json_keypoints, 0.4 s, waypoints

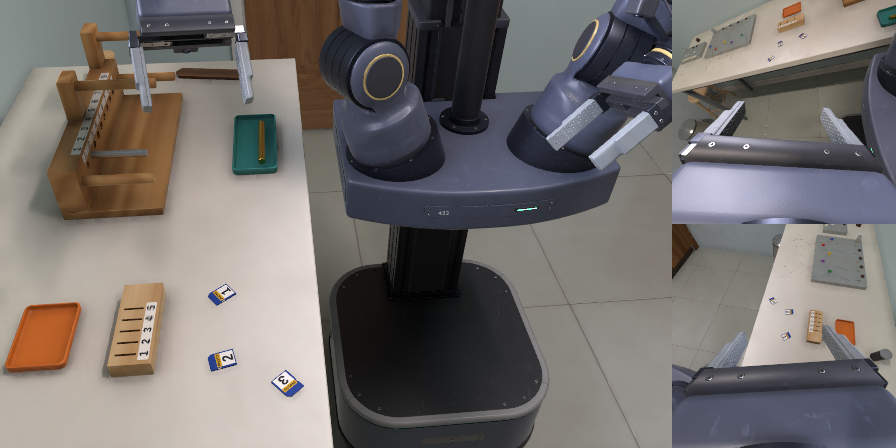R 247 -430 1045, 76 13 -63, 23 -97 9, 110. L 340 20 1008, 26 -76 -59, -91 1 -41, 110. Camera 938 -331 1437, -75 8 -66, 9 100 1
{"right": {"points": [155.8, -445.3, 1120.8, 232.2, -367.2, 1039.0, 262.6, -493.1, 1050.7]}, "left": {"points": [308.8, 112.2, 1079.4, 280.2, 20.9, 982.0, 398.9, 19.9, 1034.9]}}

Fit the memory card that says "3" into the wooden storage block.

{"right": {"points": [195.7, -437.1, 1121.5, 253.6, -370.3, 1020.7, 312.1, -466.4, 1061.7]}, "left": {"points": [309.1, 111.9, 1079.0, 280.4, 20.6, 981.6, 399.1, 19.5, 1034.5]}}
